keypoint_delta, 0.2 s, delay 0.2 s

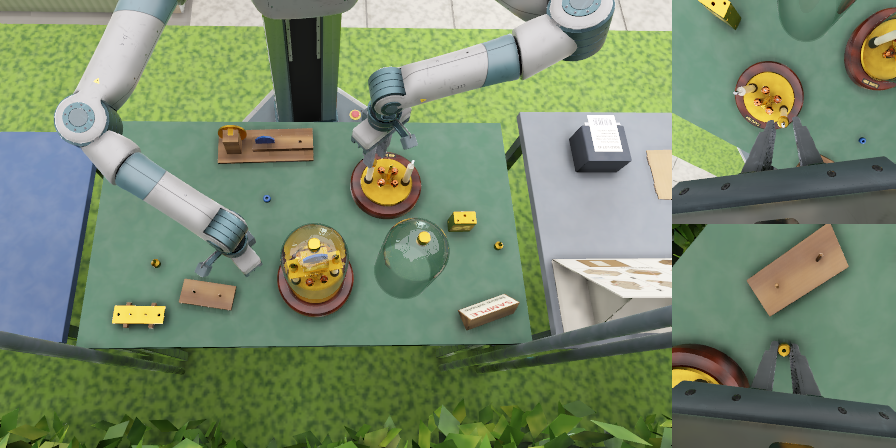R -193 1175 311, 0 100 0, -67 0 75, 21. L 122 1017 533, 0 100 -1, -75 0 -66, 30. Base. Camera 1189, 3 94 34, 100 -3 0

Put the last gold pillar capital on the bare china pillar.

R500500500486500516514500485 L508417437495500499503500506 B500500500
